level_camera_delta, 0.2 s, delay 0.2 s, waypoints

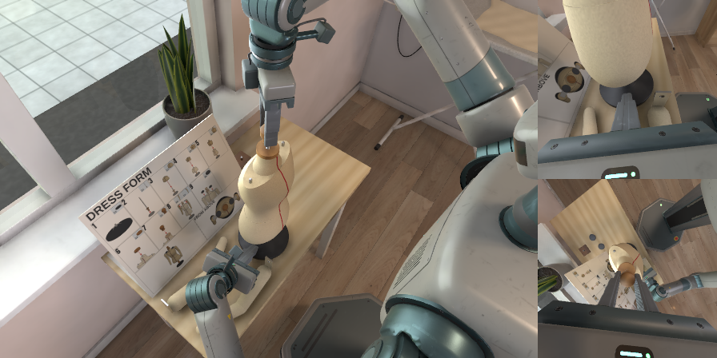R 17 496 467, 0 100 0, 20 0 -98, 31. L -13 919 412, 36 65 67, 88 0 -47, 0. Base. Camera 948, 3 81 58, 100 -4 0

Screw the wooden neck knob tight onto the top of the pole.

R500507503500501500490 L500508500498500500500 B500501500
